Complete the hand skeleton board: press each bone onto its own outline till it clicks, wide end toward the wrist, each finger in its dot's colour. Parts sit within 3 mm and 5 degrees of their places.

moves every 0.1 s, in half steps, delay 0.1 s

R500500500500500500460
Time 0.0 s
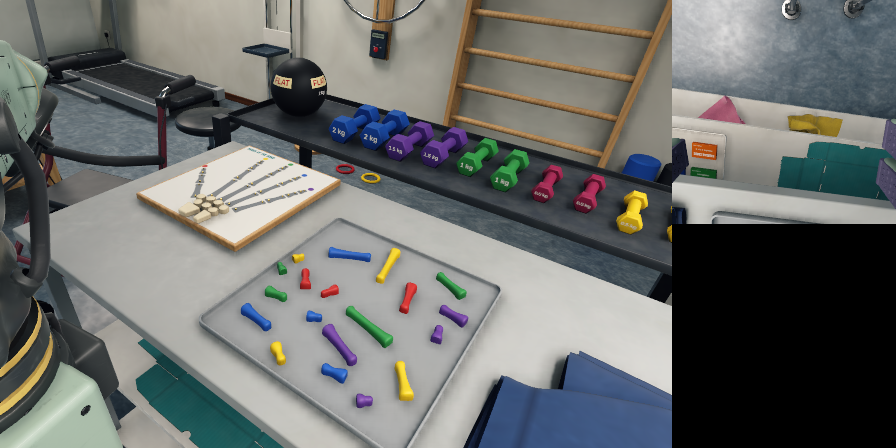C533 R465575278500600500411500546120e418540351

R503502507500490500460
R509508516500474500460
R516512528500454500460
R522516538500436500460
R529520549500424500460e467502503
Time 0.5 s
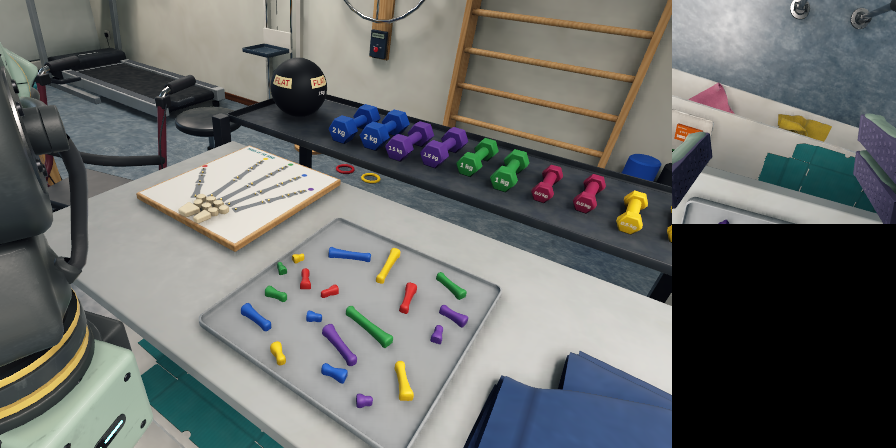C533 R467577282500600500403500524092e414539351

R534524555500420500460e471506503
R536526561500418500460e480518508
R534526562502420499461e481512506
R535524559502422499500e491518510
R536524561502422499500e490512506
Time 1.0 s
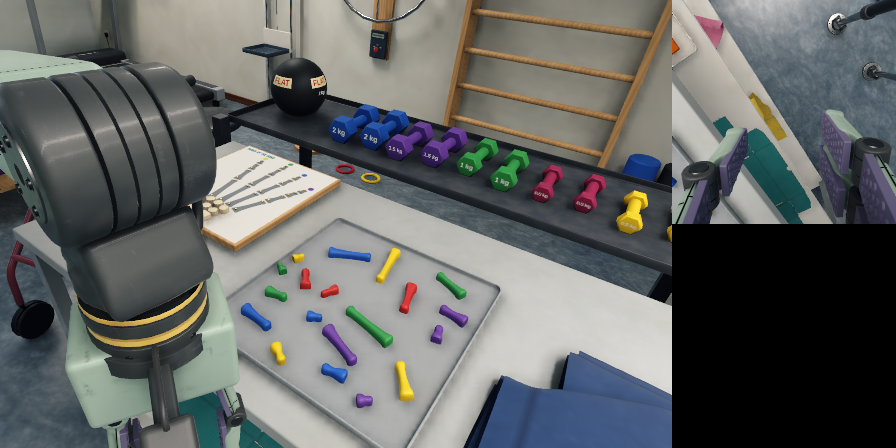C533 R475584297499600499411499454046e407540352

R536524561502420499500e492512506
R536524561502420499500e497514508
R539522562501420497500e497508503
R539522562501422497500e504518509
R537522563502422499500e507512506
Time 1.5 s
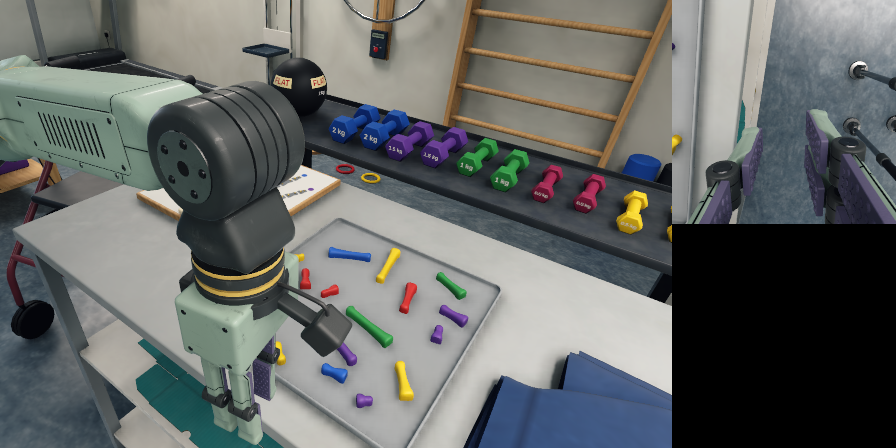C533 R485590313500600500464499407030e406544353

R536522561502422499500e504496498
R537520563502420499500e510508502
R537518563502420499500e516516507
R539520562500422500500e517506504
R539518562502420499500e515498500
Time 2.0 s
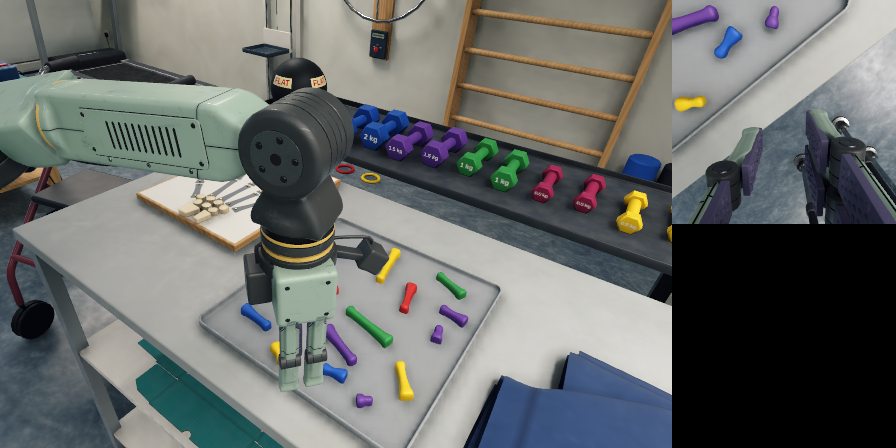C533 R494595329499600500533500406030e408547355

R539518562502420499500e522516506
R537518563502422499500e524518505
R537516563502422499500e522506502
R539514564502418499500e524492496
R539512564502420499500
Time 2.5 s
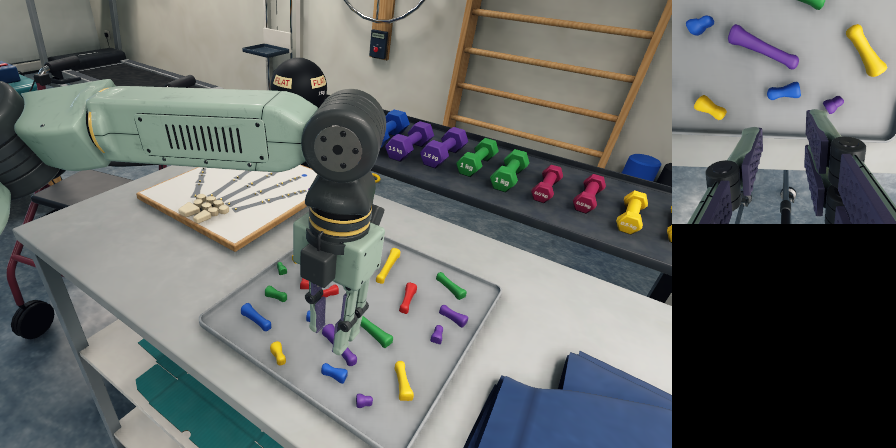C533 R504600346499600500587500451030e414549356

R539512562502422499500
R537510565501420497500e534520503
R539508562501422497500e536528504
R535508559500420500500e539518499
R533506554502422499500
